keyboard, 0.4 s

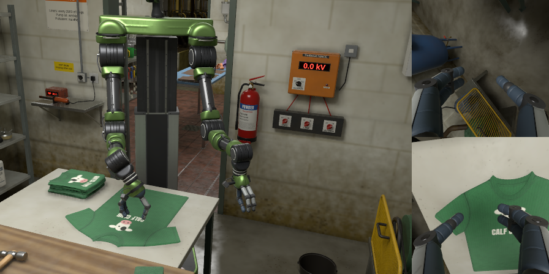R -254 839 1392, 0 100 0, -95 0 30, 61, tips 0 -39 145, 12 39 147, -12 39 147. L 203 810 1424, 25 85 -47, -28 53 80, 57, tips 0 38 146, 12 -36 147, -12 -36 147. Base. Camera 1768, 1 33 94, 100 -4 0

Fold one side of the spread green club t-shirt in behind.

R> a1 f7 s1 x17 thumb 0 5 1 index 0 -5 0 middle 0 -5 0 L> a56 f4 w21 k2 q6 j4 x19 thumb 0 -8 -1 index 0 5 -1 middle 0 5 -1
